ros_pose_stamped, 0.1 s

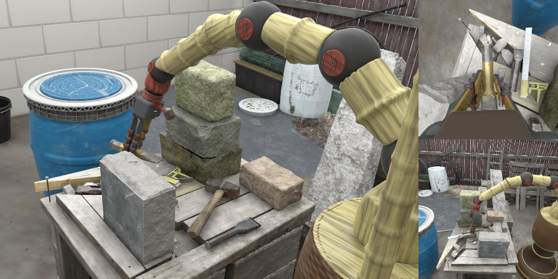R 843 130 759, 14 29 -95, 40 -89 -21, 28. Camera -229 730 1421, 68 -58 -45, -63 -78 6
pose: {position: {x: 0.8429, y: 0.1304, z: 0.7588}, orientation: {x: -0.967, y: -0.195, z: -0.099, w: 0.130}}
gripper: {position: 0.0279}

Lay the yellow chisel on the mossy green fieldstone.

pose: {position: {x: 0.8470, y: 0.1017, z: 0.8130}, orientation: {x: -0.972, y: -0.176, z: -0.106, w: 0.115}}
gripper: {position: 0.0007}
